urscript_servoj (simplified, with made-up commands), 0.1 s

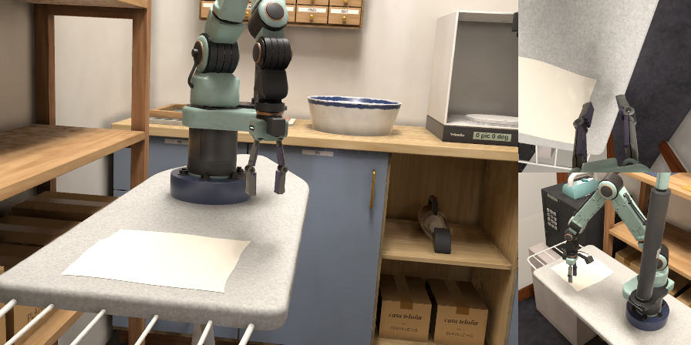R joints -35 32 -12 121 -8 27 -2, 294 142 978, 0 0 -100, -49 87 0, 36. Camera 1222 235 1179, -98 -11 -19, -12 99 5
servoj([-0.6097, 0.5521, -0.2170, 2.1194, -0.1326, 0.4766, -0.0275])
rq_move(156)

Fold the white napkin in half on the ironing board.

servoj([-0.5572, 0.7038, -0.2456, 2.1578, -0.1698, 0.2917, -0.2698])
